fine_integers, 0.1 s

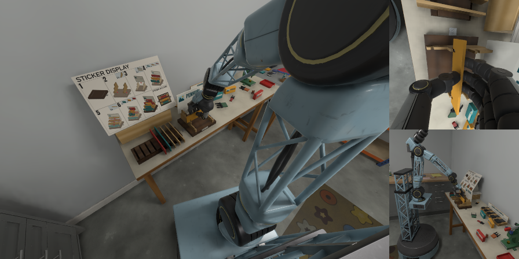R 592 3 979, 35 14 -93, 86 35 38, 0, tips 0 1 169, 30 24 179, 0 24 179, -30 24 179. Base. Camera 16 182 1508, 65 -18 -74, -27 -96 0
59226,327,97921,16136,23933,4702,0,0,76,16886,3034,2395,17912,0,2385,17915,-3034,2434,17918,0,0,0

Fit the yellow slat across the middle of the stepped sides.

59231,333,97311,16138,23926,4704,0,0,398,16683,3034,2113,17844,0,1968,17767,-3034,2131,17843,-6,0,3
